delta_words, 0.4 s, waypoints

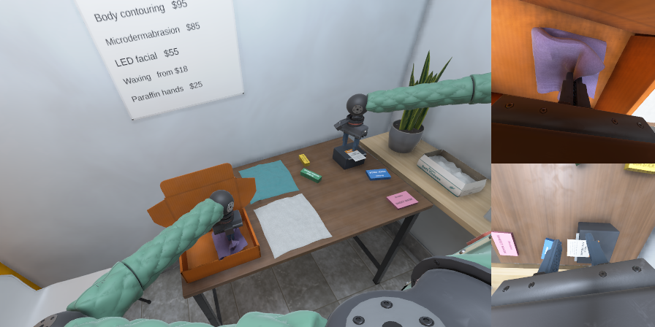R 408 684 885, 0 100 0, -54 0 84, 43. L -155 809 527, 0 100 0, 96 0 29, 3. Base. Camera 856, -7 64 77, 99 12 0

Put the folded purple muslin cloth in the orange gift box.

R right 0 cw 1 L right 8 down 16 away 2 ccw 1 close 3 B500500500
